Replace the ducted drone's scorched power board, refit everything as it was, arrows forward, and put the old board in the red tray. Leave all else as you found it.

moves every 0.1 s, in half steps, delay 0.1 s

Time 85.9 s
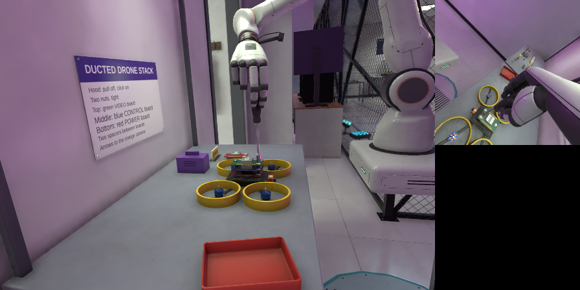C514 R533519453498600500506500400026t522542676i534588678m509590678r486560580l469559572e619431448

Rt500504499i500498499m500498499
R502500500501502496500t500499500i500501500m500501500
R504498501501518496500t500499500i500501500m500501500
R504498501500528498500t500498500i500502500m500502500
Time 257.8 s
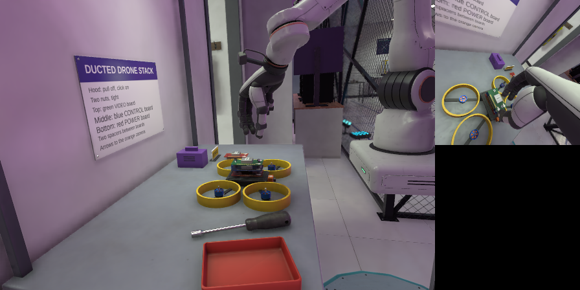C514 R528540442498600503476497597038t522537676i534596678m509596678r486557594l470556585e630428436

R522514541501556496500
R520514539501554496500
R519514537501552496500
R515512528500538498500
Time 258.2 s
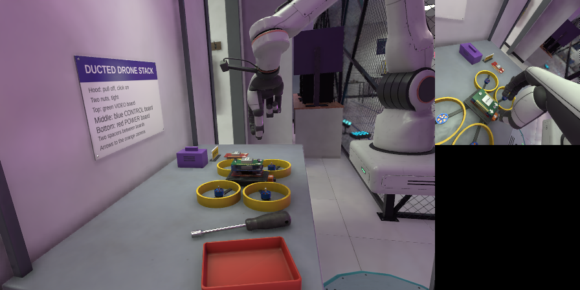C514 R532542450499600503517497599038t522537676i534596678m509596678r486557594l470556585e621430435

R510508519500524498500
R508502510500512498500
hold
hold
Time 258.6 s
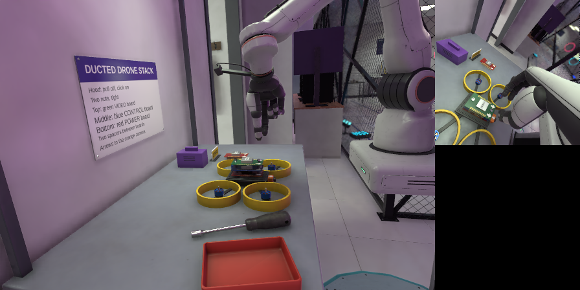C514 R534543453501600503528496596038t522537676i534596678m509596678r486557594l470556585e618431435

hold
hold
hold
R500500500
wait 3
R493510505
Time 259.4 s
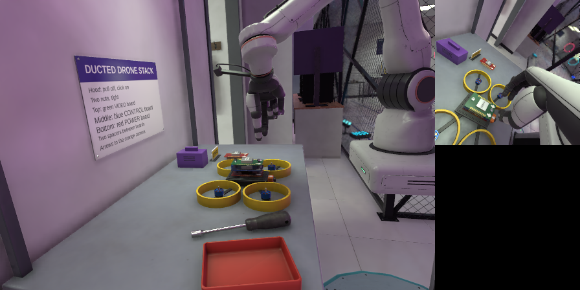C514 R534543453501600504528496596038t522537676i534596678m509596678r486557594l470556585e617431435

R482522508
R467540511
R456554515
R460562514
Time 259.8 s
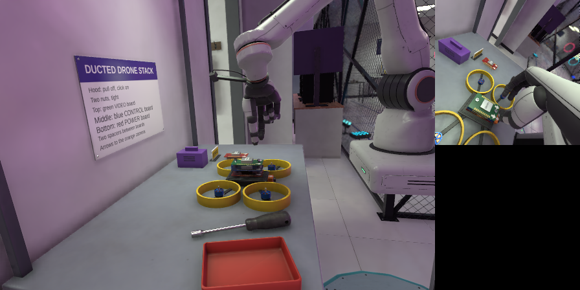C514 R528550454501600503528496596038t522537676i534596678m509596678r486557594l470556585e607434434

R471558512500498502500
R487544505
R498532502
R502522500
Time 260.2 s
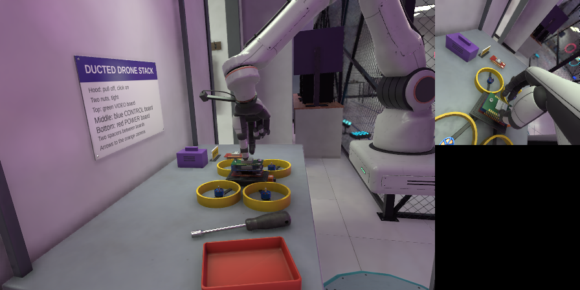C514 R522562456501600503527496596038t522537676i534596678m509596678r486557594l470556585e599438433

R504514501
R502506500
hold
Rt500502500i500499500m500499500r500500499l500500499
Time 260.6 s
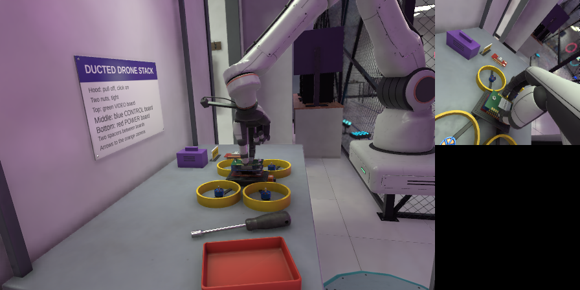C514 R523564456501600503527497596038t522537676i534596678m509596678r486557594l470556585e598438433

Rt500507499i500497500m500496499r500500496l501500497
Rt501512498i499495499m500494498l501501496
Rr500500496l501501496
R504502503t500507499i500499500m500496499r500500496l501501496
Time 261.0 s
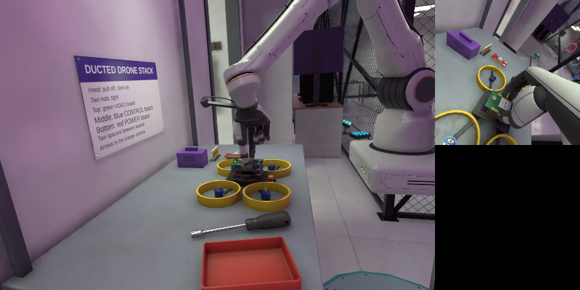C514 R522564456501600503527497596035t522538676i533593677m509596678r486557590l470556582e598438433

R504504503t500504499i500501500m500497499r500500496
Rt500503499r500501496l500501497
Rt500502499i500502500m500498499r500501496l500501497
Rt500501500r500502498l500500499
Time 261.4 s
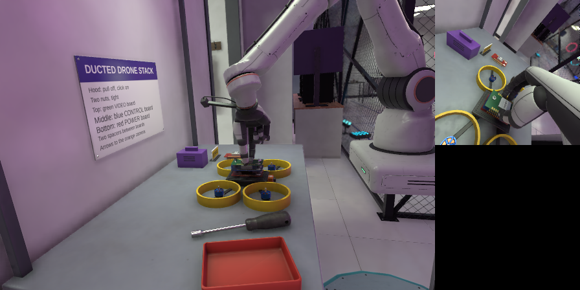C514 R522564456500600503527497596036t522538676i533594677m509596678r486558586l470557577e598438433

R502504502t500502500r500501500
Rt500506499i500499500m500496499r499501500
R504502503t501510498i500497500m500495499r499501498l500501498
R504498503r499501497l500501497
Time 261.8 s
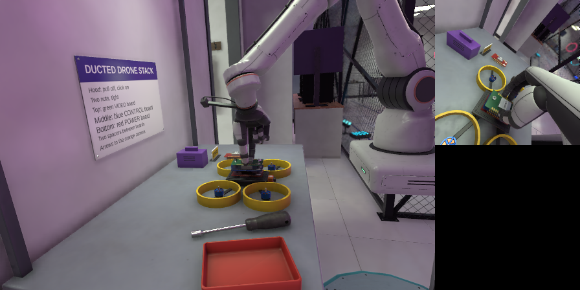C514 R522564456500600503527497596036t521538676i533594677m509596677r486559585l469557577e598438433

R502496502t501511498m500494499r500501497
R502496502i500498499r500501497l500501498
Rr500502498l500501498
Rr500502498
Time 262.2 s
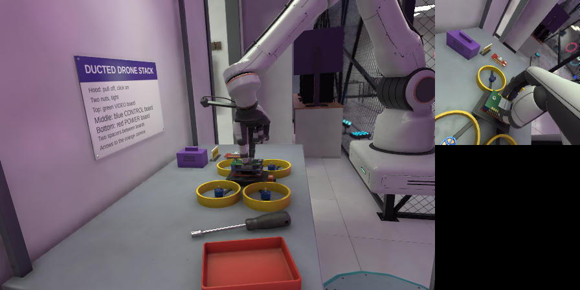C514 R522564456501600503527497596035t522538676i533593677m509596678r486560581l469559573e599438433

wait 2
Rt500510498l500500501
R502496500t500506498i500500501m500497498r500497504l501498504
Rt500501500i500502501m500499499r500496511l502496506
Rt499499501i500503501m500500499r500498508l502497510
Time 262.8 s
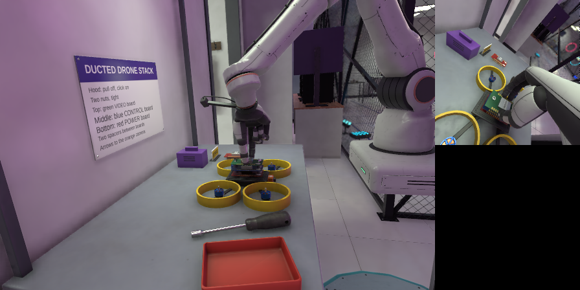C514 R522564456501600503527497596035t522538676i533593678m509596678r486559582l469558575e599438433

R504498503i500499500r500499510l501498509
Rt500499500i500495500
Rr500499504l500500502
Ri500495500
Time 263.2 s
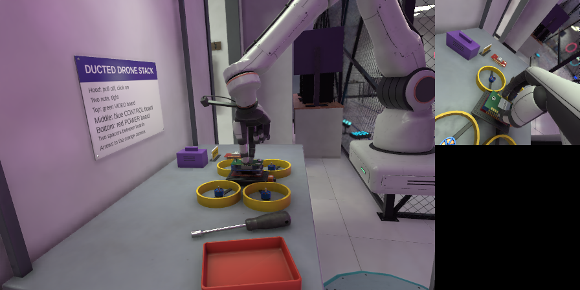C514 R523564456501600503527497596036t521537677i533592678m509596677r486557594l470555585e599438433

Ri500495500m500501501
Ri500495500
Ri500498500
Rt500506499i500499499m500498499r500500499
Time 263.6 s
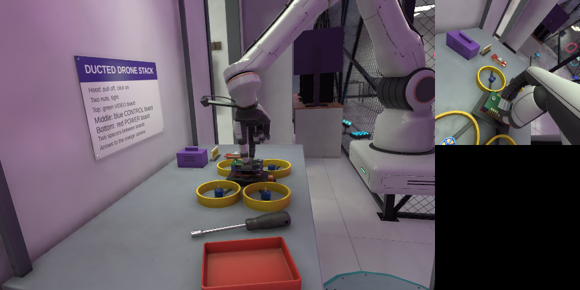C514 R523564456501600503527497596035t522536677i534587678m509597678r486557594l470555585e599438433

Rt500511498i499497498m499495498r500500496l501501497
Rt501514497i499495498m499494498l501501496
Rr500500496
Ri499492498m500497499r500500496l501501496
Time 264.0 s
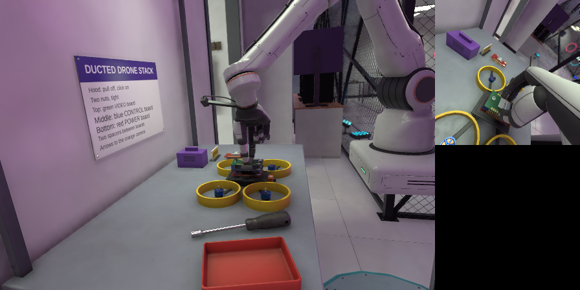C514 R523564456501600503527497596030t522540676i533588678m509593677r486557591l470556582e599438433

Rr500500496
Rr500501496l501501497
Rr500501496l500501497
Rt501513497i499491498m500498500r500501496l500500497
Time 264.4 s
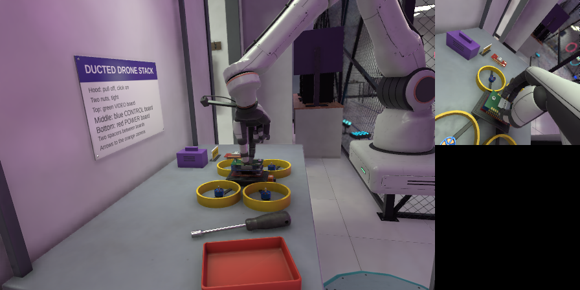C514 R523564456501600503527497596028t522540676i534588678m509590676r486557586l470557577e599438433

R502496500t501518496i499488497m500496499r499501496l500501497
R502492500r499501497l500501497
R502490500t501520495i498487496m500496499
R502488500m500496499r500502498l500501498
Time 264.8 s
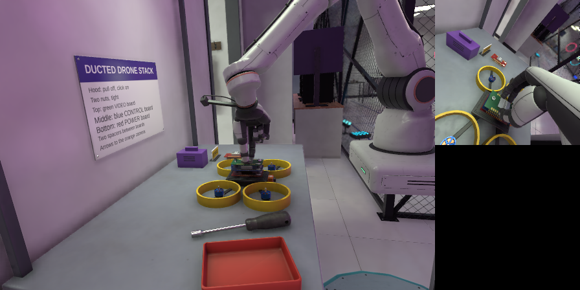C514 R523563456501600503527497596026t522541676i534587678m509588676r486558581l469559574e599438433

Ri497486496
R502496502t502520495r500502499
hold
hold
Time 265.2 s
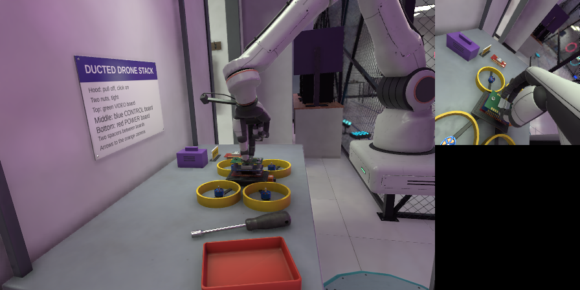C514 R522562456501600503527497596026t521541677i534587679m509588676r486560580l469559572e600438433

R502488500
R502474502
R493460503
R479458504
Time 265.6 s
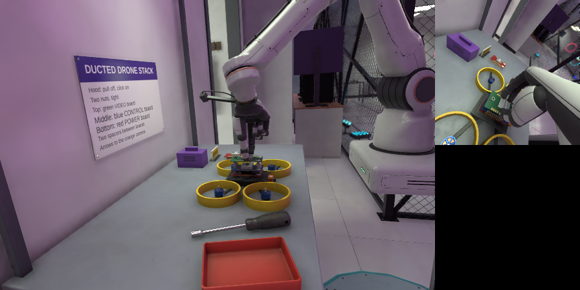C514 R522558456501600503527497596026t520541677i534587679m509589676r486560580l469559572e602437433

R447474509
R415496515
R396510519
R394510519
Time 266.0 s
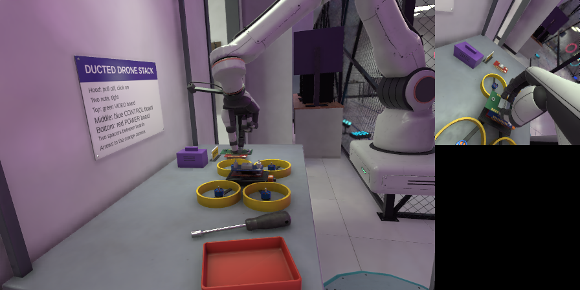C514 R508554458501600503527496596026t520541677i534587679m509589676r486560580l469559572e590443434

R394508519
R394506519
R392508518499500504500t505519494m500495498r499501499
R396514519
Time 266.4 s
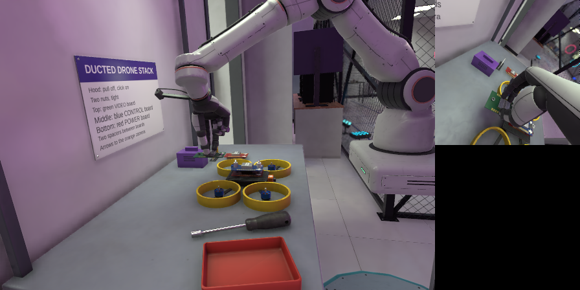C514 R484556462502600503528496596026t520541677i534587679m509589676r486560580l469559572e573459434

R415540517
R436568511501500504500
R466586505
R487588501
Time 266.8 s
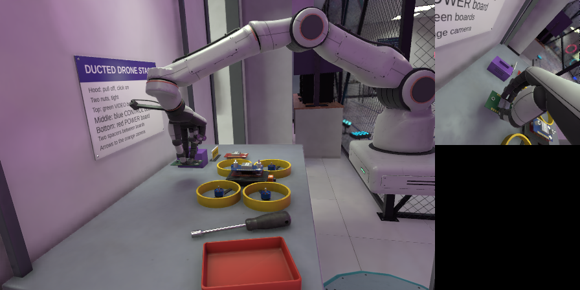C514 R467567465502600504528496596026t522541676i534587679m509588676r485561579l469559572e560478435

R500566502
R504540501
R504518501
hold
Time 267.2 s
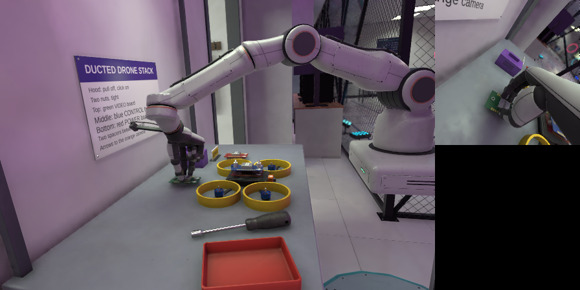C514 R467580465501600504528496596026t522541676i534587679m509588676r485561579l469559572e558481435

hold
hold
R502504500500502500500t503518496i498488496m499497499
R504512501t503515496i498489496m499498499
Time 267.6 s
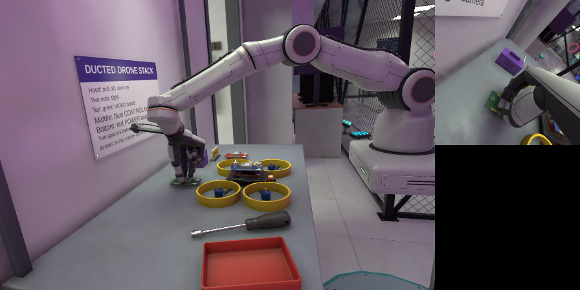C514 R466581465500600504529496596026t522541676i534587679m509588676r485561579l469559572e558482435

R504514501t503514497i498489497
R502508502t503513497i499490497m500499500
Rt503511498i499490497
R504506501m500499500
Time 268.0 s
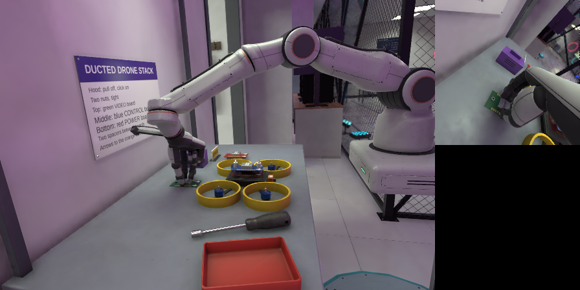C514 R466582465500600503529497596026t521541676i534587679m508589676r485561579l469559572e558483435

Rt503510498
Rm500499500
Ri498491497
R504502501
R504498501500502498500t502507499i499493498
Rt501503500i500498500m500499500
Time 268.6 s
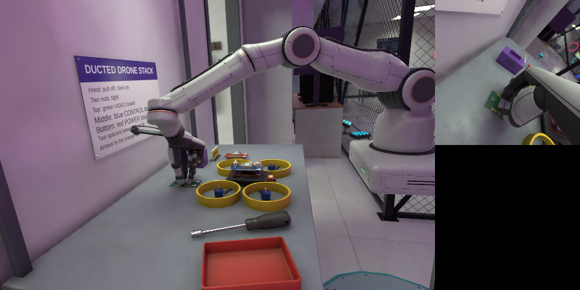C514 R466582465501600503530497595027t521540677i534587679m509589676r485561579l469559572e558483435

R504496503500500500500t500500499i500501500m500501500
Rt500499500m500502500
Rt500499500i500502500m500503500
R502498500t500498500i500502500m500503500
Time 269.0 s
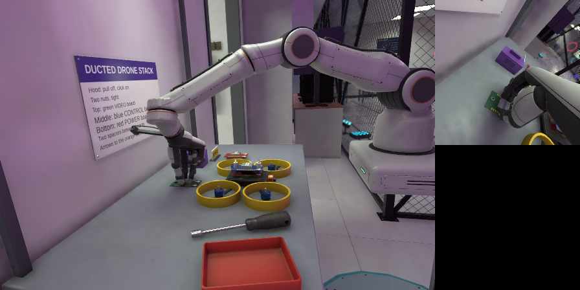C514 R467582465501600503530497595030t521538677i534589679m509590676r485561579l469559572e558483435

Rt500497500i500503500m500503500
Rt500498499i500504499m500501500r500499502l500499502
Rt500501500i500505499m500501501
Rm500501501r500497509l501497507
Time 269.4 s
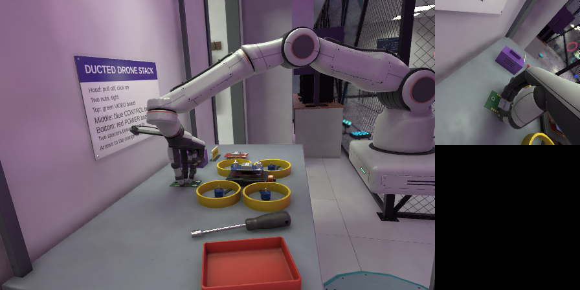C514 R467582465501600503530497595036t521536676i534593678m509593676r486560580l469559573e558483435

Ri499502500m500502501r501498506l500498504
Rr501496506l501498508
Rr500498505l501499506
Rl501499506
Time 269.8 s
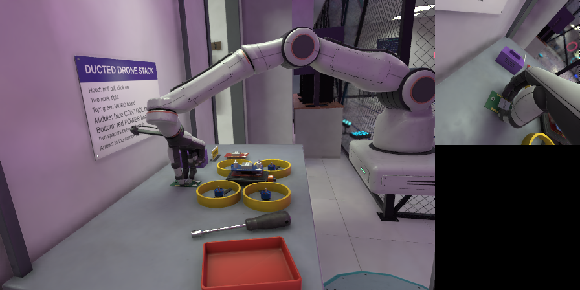C514 R467582465501600503530497595036t521538677i533596678m509595677r486556589l469556582e558483435

Ri500499500
R502496500r500501502
R504486501r500501502
R504472501t500499500i500501500m500501501r500501502
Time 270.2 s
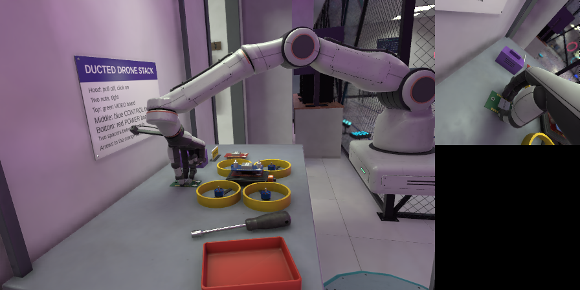C514 R467581465501600503530497595036t521538677i533595678m509595677r486556593l469555585e558482435

R502450502
R502430502m500501500
R508414502
R519408498
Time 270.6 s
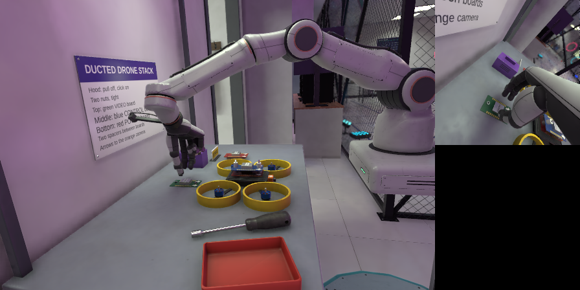C514 R467567465500600503530497595038t521537677i533596678m509596678r486557594l469555585e561476435

R547424491
R576448487
R597470484
R601480484
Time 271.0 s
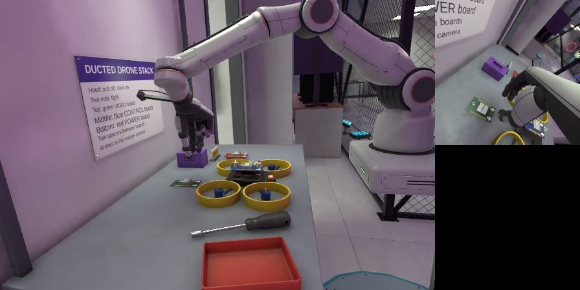C514 R481555462500600503529497596038t521537677i533596678m509596678r486557594l469555585e573458434

R604484483500500498500
R602484482
R602486482
R604486483
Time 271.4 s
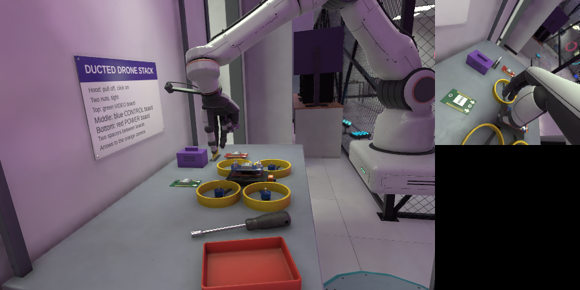C514 R503552458499600503529497596038t521537677i533596678m509596678r486557594l469555585e590443433

R601484484
R604484483
R595486485499500496500
R585488485
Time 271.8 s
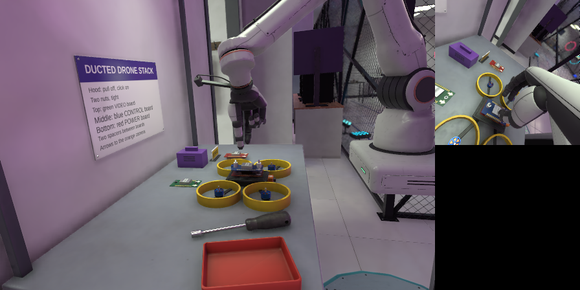C514 R524549454499600503529497596038t521537677i533596678m509596678r486557594l469555585e607434434

R561492490
R538494494500500498500
R517498497
hold
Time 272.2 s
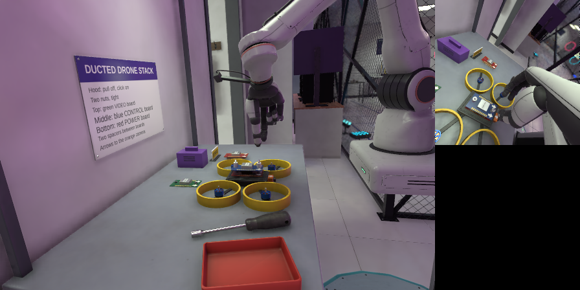C514 R533548452500600503528497596038t521537677i533596678m509596678r486557594l469555585e615431434

hold
hold
R493506505
R484516507
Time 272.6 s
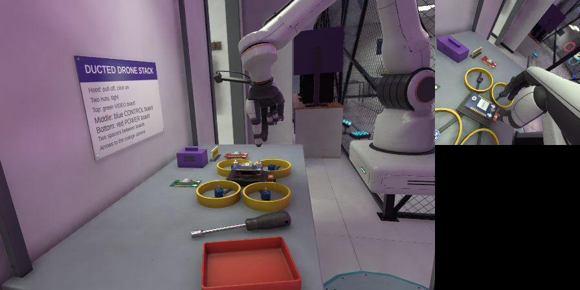C514 R533548453500600503528497596038t521537677i533596678m509596678r486557594l469555585e614432434

R467532511500498500500
R456544515
R460550516500498500500
R471550512
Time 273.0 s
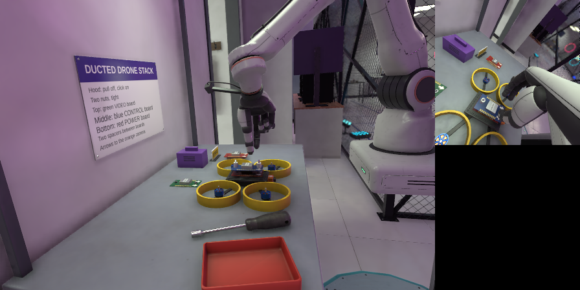C514 R524557455502600503527496596038t521537677i533596678m509596678r486557594l469555585e603436433

R487550505
R498544502
R504534501
R504520501
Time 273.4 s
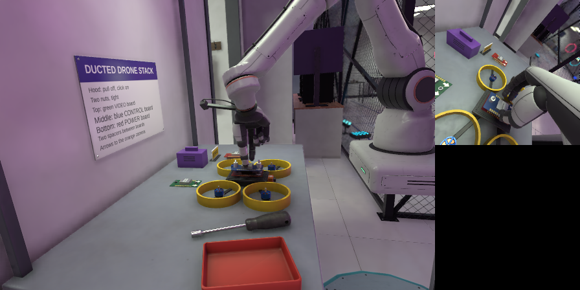C514 R522567456501600503527496596038t521537677i533596678m509596678r486557594l469555585e596439433

R502508500
hold
hold
Rt500504500i500497500m500498500
Rt500506500i500495500m500496500
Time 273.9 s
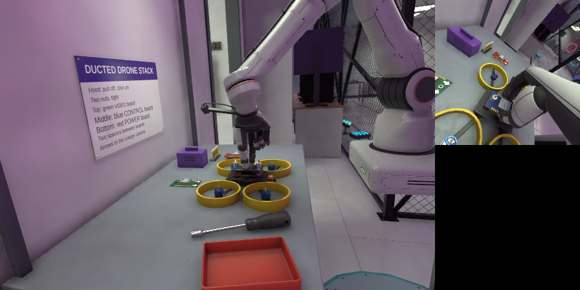C514 R522569456501600503527497596038t521537677i533596678m509596678r486557594l469555585e596440432

Rm500496500
Rt500500499i500495500m500496500
R504498503i500495500m500496500
Ri500499500m500496500
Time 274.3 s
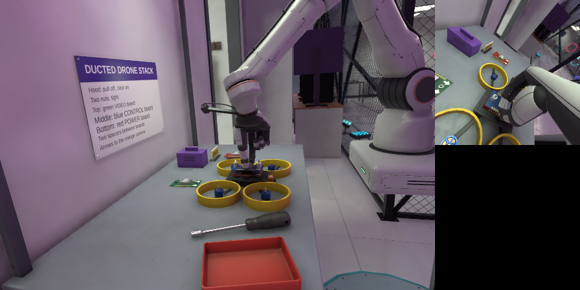C514 R522568456501600503527497596031t521539677i534590678m509591678r486557594l469555585e596440432

Ri500501500m500495500
Rt500501500m500499500
Rt501505499i500496499m500499499r500500499l501500499
Rt501510498i499493498m500498498r500500496l501501496
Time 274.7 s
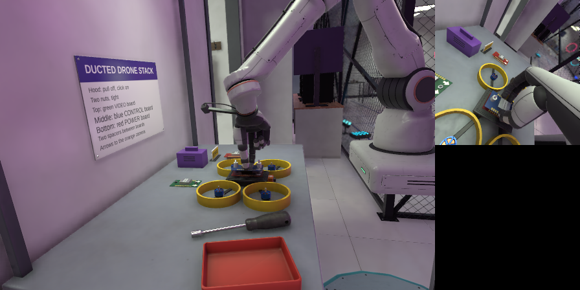C514 R523568456501600503527497596031t521537676i534590678m509588678r486557594l469555585e596439433

Rt501513497i499492498m500495498
Rr500500496l501501496
Rr500500496l501501496
Rr500500496
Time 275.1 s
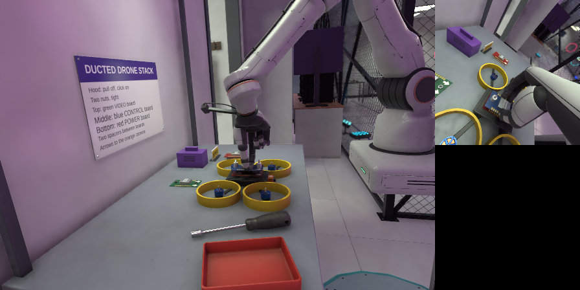C514 R523568456501600503527497596027t521540676i533588678m509588677r486557589l470556581e596439432

Rr500501496l500501497
Rt501514497i499493498m500494498r500501496l500501497
R502492500t502524494i498488497m499489496r500501496l500501497
R502484500t503528492i498486496m499487495l500501497
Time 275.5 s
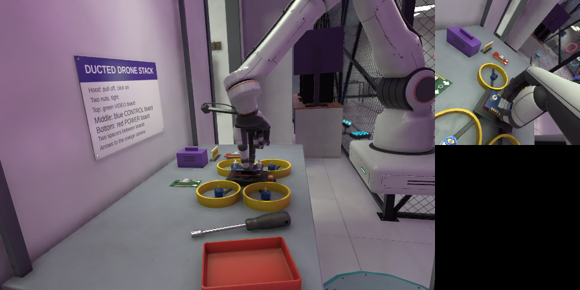C514 R523568456501600503527497596027t521540676i533588678m509588677r486558584l470558576e596439433

R500476502500502500500t503529491i498485495m499486494r499501497l500501497
R502476502t502529491i498484495r499502498
R502484500
Rr500502499
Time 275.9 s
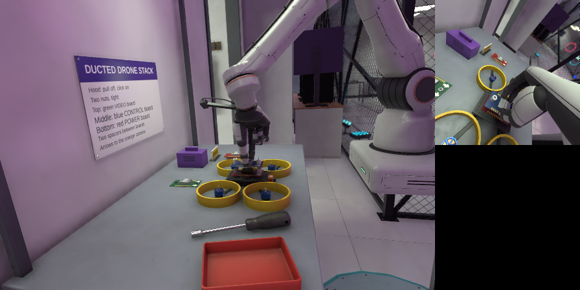C514 R522564456501600503528497596025t521541676i534587678m509587677r486559580l469559573e598438433

hold
hold
R502488500t503527492i498486496m500487495r499501499
R502478500t503525493i498487496m500488496
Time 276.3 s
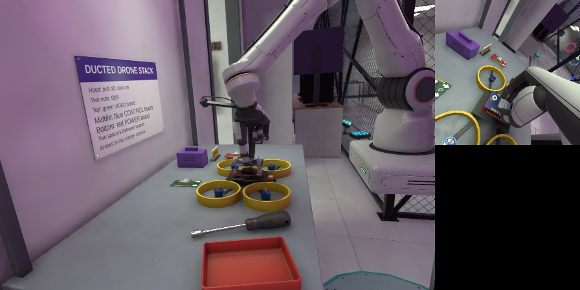C514 R522563456501600503528496596025t521540676i534587678m509587677r486560580l469559572e599438433

R502468502t503524493i498488496m499489496
R500464502t502523494
R488464498t502522494m499490496
R471468492i498489496
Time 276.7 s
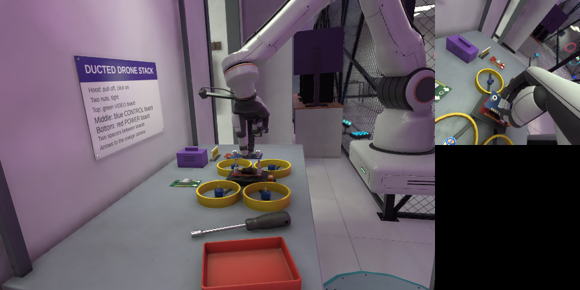C514 R521556456501600503528497596026t521540677i534586678m508587678r485561579l469559572e601437433

R440482485t502522494
R414498482i498490497m500491496
R402506480
R403506478
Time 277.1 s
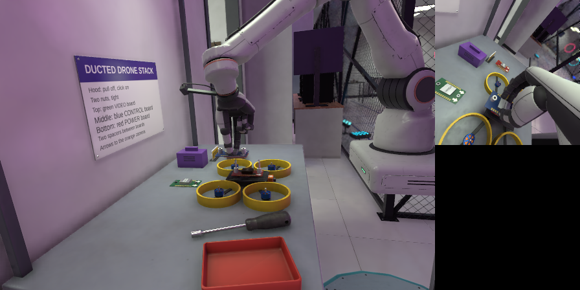C514 R504554452502600504528496596026t521540676i533587678m509587678r485561579l469559572e589444431

R404506478
R404506478
R403506478
R404506480
